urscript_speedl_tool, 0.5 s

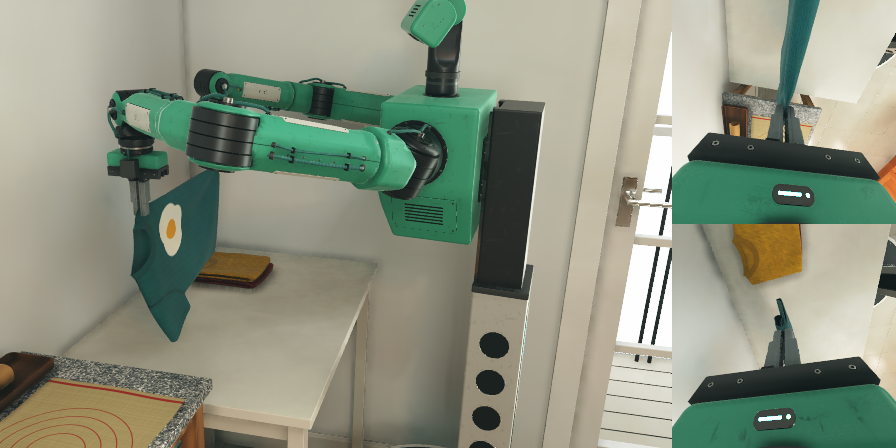R -303 431 1711, 0 100 0, 98 0 -21, 4. L -389 431 1329, 1 100 0, 98 -1 -21, 4. Base. Camera 1586, 1 32 95, 100 -3 0

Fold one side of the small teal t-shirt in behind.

speedl(in_tool([0.078, -0.002, -0.001, 0.00, 0.00, 0.10]), a=5) # right
rq_move(247) # right
speedl(in_tool([0.078, -0.039, 0.000, -0.01, 0.00, 0.10]), a=5) # left
rq_move(252) # left
set_base([-0.015, 0.017, 0.090])
